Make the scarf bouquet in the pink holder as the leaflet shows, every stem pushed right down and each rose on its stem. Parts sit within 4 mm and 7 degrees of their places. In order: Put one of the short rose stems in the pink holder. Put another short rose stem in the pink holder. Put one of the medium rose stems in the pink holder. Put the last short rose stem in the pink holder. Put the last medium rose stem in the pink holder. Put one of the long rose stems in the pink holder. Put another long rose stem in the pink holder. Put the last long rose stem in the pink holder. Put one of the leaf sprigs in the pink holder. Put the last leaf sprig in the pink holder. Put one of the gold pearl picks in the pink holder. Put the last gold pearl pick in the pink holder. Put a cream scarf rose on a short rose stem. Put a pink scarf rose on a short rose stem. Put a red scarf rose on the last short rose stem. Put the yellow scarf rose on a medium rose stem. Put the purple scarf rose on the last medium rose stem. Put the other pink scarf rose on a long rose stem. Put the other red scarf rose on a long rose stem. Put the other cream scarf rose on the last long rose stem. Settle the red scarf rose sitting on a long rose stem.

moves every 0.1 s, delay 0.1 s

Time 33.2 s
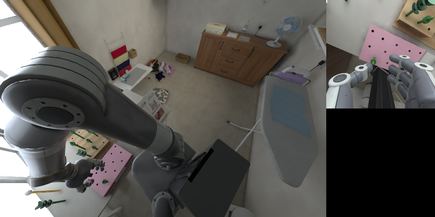C555 R402672263501600501507499600040t500467676i530530678m500531679r470530678e465530282

R482484527500482500500
R482488527500482500500
R482490528500483500500
R482492528500483500500e495504517
R482494527500483500500
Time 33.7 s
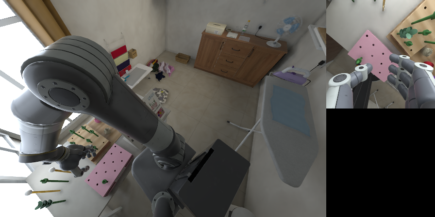C555 R392665278501600501472499596040t500467676i530530678m500531679r470530678e465530290

R481496529500483500500
R480498529499483500500
R480503531499483500500
R479509533500483501500
R480521531500484501500
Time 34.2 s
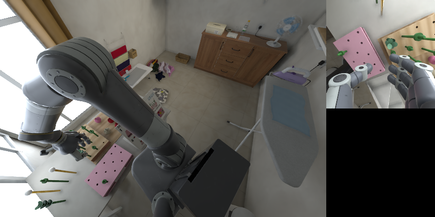C555 R381666295500600500442500582040t500467676i530530678m500531679r470530678e458535300

R482532527500485500500
R487542519500491500500
R493546510
R498541503
R500533500
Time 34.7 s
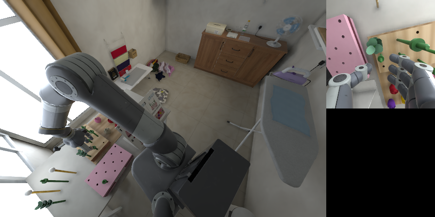C555 R375687304501600499431501573040t500467676i530530678m500531679r470530678e444548308

R501522500
R501512500
R501504500
hold
hold
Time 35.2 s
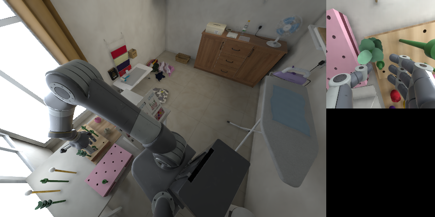C555 R375694304500600500431500573040t500467676i530530678m500531679r470530678e441551308

R499507500t500505500i500496500m500495500r500496500
R499514500t500513500i500488500m500487500r500488500
R499514500i500488500m500487500r500488500
R500510500t500502499i500499500m500498499r500499500
Rt500505498i500498499m500497498r500498499
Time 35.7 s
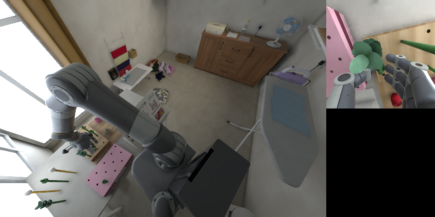C555 R374699304500600500431501573021t500477676i530520678m500521679r470520678e438555309

R500502500t500506498i500498499m500496498r500499499
Rm500496499r500497499
hold
Rm500496499
Rm500495499r500499500
R500499500
R500493500t500503499m500496499
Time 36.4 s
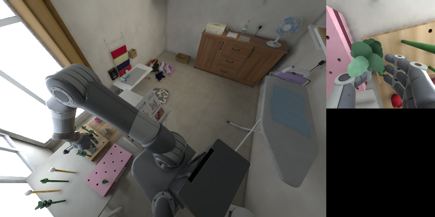C555 R374700304500600500431500573020t500478676i530518677m500521678r470519677e438555309

R500486500
R500477500
R501468500r500501500e517483500
R502460499t500502499i500501500e522480499
R504454498e525477495
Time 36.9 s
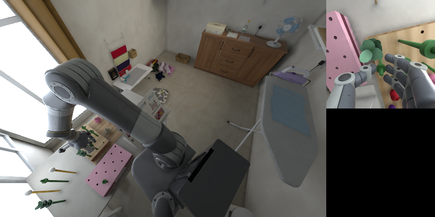C555 R375688304500600500431500573020t500478676i530518677m500521678r470519677e446547308

R509453492
R516456487
R524463480
R531471476
R536480472
